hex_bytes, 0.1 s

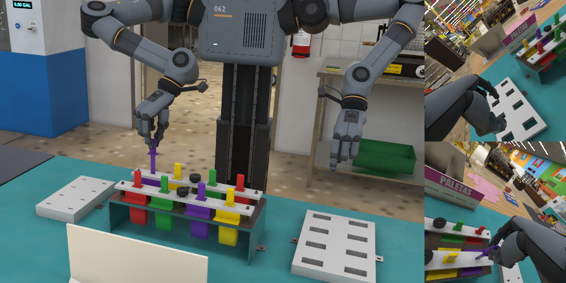R -139 407 1065, -2 100 -1, -75 -3 -66, 0, tips 16 37 123, 24 55 124, 6 45 63, -14 43 57. L 339 425 1024, 0 100 -1, 32 1 95, 26, tips 17 -17 123, 26 -76 125, 6 -43 74, -13 -40 67. Base. Camera 622, 1 35 94, 100 -4 0

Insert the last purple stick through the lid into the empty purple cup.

7F580287D800800800FFF800800800800800800800800800800800800800800800800800800B7C800800800800800800800800800800800800800800800
